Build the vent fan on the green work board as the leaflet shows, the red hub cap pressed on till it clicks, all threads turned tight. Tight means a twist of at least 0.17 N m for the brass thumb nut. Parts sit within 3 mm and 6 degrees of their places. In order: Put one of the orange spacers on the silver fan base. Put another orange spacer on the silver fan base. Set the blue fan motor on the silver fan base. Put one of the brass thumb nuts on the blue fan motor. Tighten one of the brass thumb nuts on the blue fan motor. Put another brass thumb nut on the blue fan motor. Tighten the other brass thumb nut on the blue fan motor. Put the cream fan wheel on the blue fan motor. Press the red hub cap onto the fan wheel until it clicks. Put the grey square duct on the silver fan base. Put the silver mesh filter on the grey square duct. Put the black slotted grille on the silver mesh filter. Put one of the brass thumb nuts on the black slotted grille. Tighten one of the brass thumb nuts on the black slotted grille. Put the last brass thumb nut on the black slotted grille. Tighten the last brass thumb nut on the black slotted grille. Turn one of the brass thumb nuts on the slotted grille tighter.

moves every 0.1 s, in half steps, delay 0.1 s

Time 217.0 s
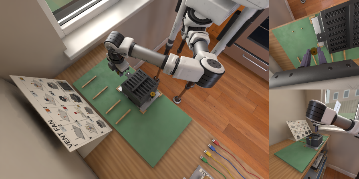C567 R482669345500600500579500439022e567617317

R525474501500396500500e523496500
R525472501500398500500e524488503
R525472501499398498500e521490502
R525474501499396498500e522486504
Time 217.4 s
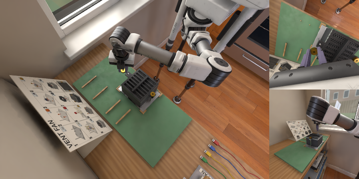C567 R487664345500600500600500506022e572615317

R525476501499400498500e525478507
R521490500500416500500
R517502501500436500500e518490503
R508516500500462500500e506516492
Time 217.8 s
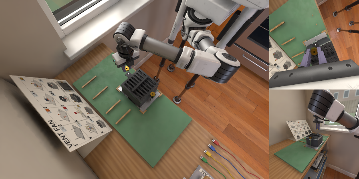C567 R492662346500600499580500560022e577611319

R504520499e499528488
R500514500e496520493
hold
hold
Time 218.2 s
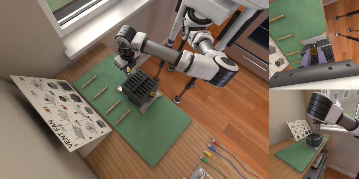C567 R492664346501600500575500566022e576615317

R500500500
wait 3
R500512500
R499524498
R501530498
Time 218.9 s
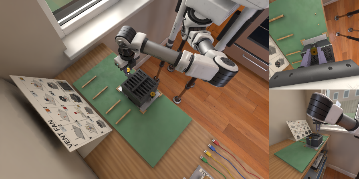C567 R492667345500600500576500566022e576616317

R502528499
R500524500
R500518500
R500510500
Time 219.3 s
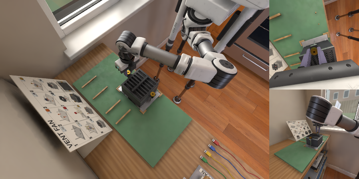C567 R492671346501600500576500565023e577618316

R499504498
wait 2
R499504498500546500500
R499504498500594500500
R499504498500620500500e489548484
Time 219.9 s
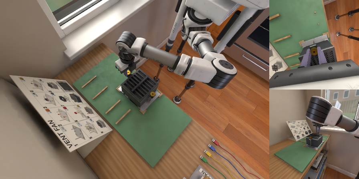C567 R492672346500600500587500550022e576620315

R499504496499622498500
R499504496499624498500
R499504496500624500500e499512498
R499504496500624500500
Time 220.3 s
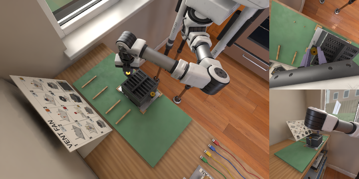C567 R492672346500600499595499468022e575627313

R499504496500624500500e502496501
R499504496499624498500e502498499
R499504496498622501500
R499504496498622501500e500502500
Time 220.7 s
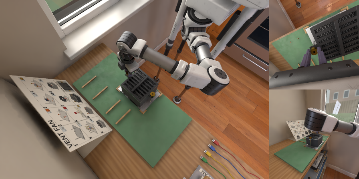C567 R492672346500600499539499408022e575628313

R497504497499624498500
R497504497499624498500e500498500
R497502497498624501500e502496501
R497502497498622501500
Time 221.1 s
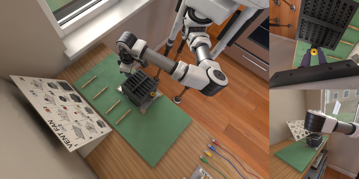C567 R492672346500600500457500410022e575627313

R497502497500624500500e502500499
R498502499500624500500e500500500
R498502499498624501500e500502500
R498502499500622500500e500500500
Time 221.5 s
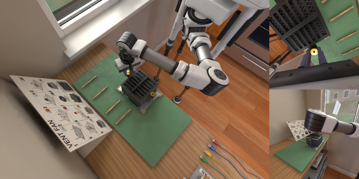C567 R492672346500600500404500472022e575628313

R498502499500624500500
R498502499498624501500e502490501
R498502499500624500500
R499502498500622500500e501494502
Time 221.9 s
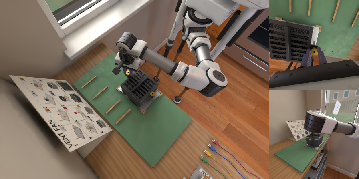C567 R492672346500600500416500554022e575628313

R499502498500624500500e501496502
R499502498498624501500
R499502498498616501500
R499502498500576500500
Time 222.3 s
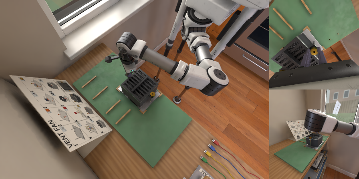C567 R492672346500600500484500599022e574630312

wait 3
R499498498
R499496498
hold
hold
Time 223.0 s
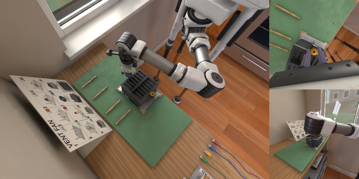C567 R492672346500600500507500600022e574632312

R499496498498500501510
R499496498498500501509
hold
R499496498500500500500
hold
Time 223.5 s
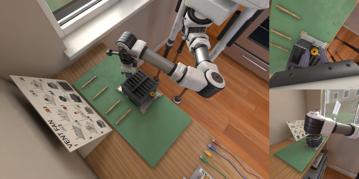C567 R492671345500600500508500600031e573631312

hold
R500500500500474500500
R500500500500430500500
R500500500500394500500
R500500500500380500500e514454511
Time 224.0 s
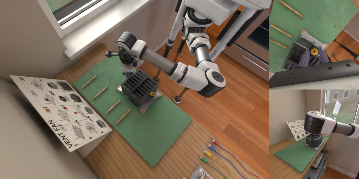C567 R492671345500600500478500597031e574628313

R500500500500378500500
R500500500500378500500
R500500500501378502500
R500500500501378502500e506484507
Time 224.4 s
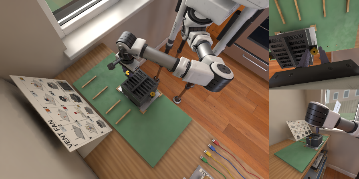C567 R492671345500600500412500548031e577618316

R500500500501378502500e506488505
R500502500500378500500e499504498
R501500498500378500500e501496502
R500502500501378502500e499506498
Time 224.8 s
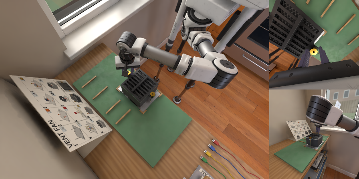C567 R492671345500600499406500466031e577618316

R499500498501378502500e501496502
R500500500500378500500e497506497
R500500500500378500500e498500501
R500500500500378500500e500498500
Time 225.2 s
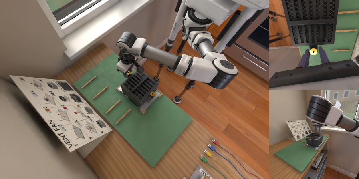C567 R492671345500600499463499407031e577618316

R502500499500378500500e501496502
R502500499500378500500e500500500
R500502500499378502500e499506498
R500500500499378502500e500500500
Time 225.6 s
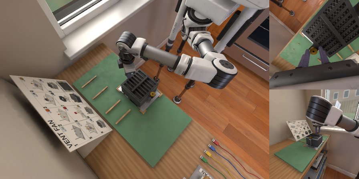C567 R492672345500600499545499411031e577618316

R500500500500378500500e498502499
R500500500500378500500e499492502
R500502500500378500500e498502499
R500500500501378502500e501496502
